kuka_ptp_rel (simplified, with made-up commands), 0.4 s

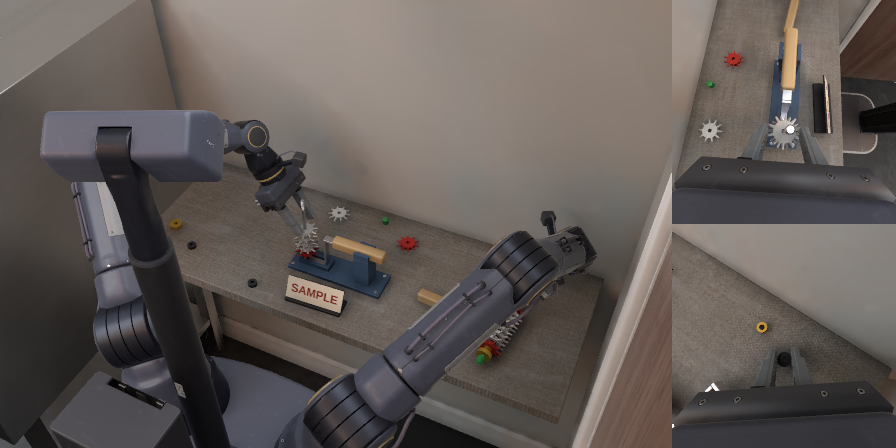R joints 21 54 -2 64 15 41 105, 660 -338 23, 39 32 -87, 64 -77 0, 20. L joints 32 44 45 90 -23 57 106, 512 138 124, 0 -50 -87, -100 1 0, 44. Torso joints 511. Base. Camera -430 -478 1192, 63 36 -69, 46 -89 -4

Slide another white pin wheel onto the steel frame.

R: PTP_REL {A1 -6.61, A2 -8.50, A3 0.93, A4 8.11, A5 -3.89, A6 1.79, A7 3.28}
R: GRIP(0.0)
L: PTP_REL {A1 3.24, A2 0.35, A3 -2.67, A4 -10.16, A5 2.18, A6 3.63, A7 -0.11}
L: GRIP(49.8)
